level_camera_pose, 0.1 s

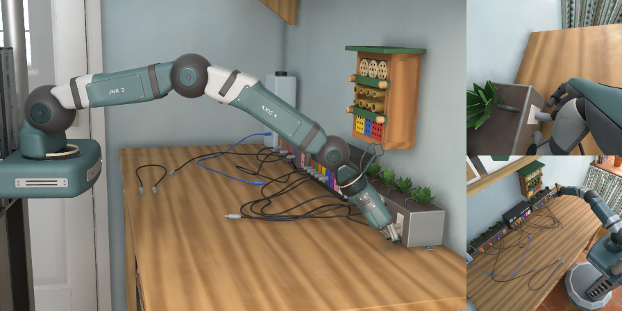R 382 441 1220, 62 58 53, 15 57 -81, 32, tips 15 14 109, 16 79 109, 6 43 76. Base. Camera 479, 0 22 97, 100 -2 0
R595610555562558553515557419032t500500500i500500500m500500500 B500500500

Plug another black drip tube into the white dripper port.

R591607552562558552514557419033m500501501
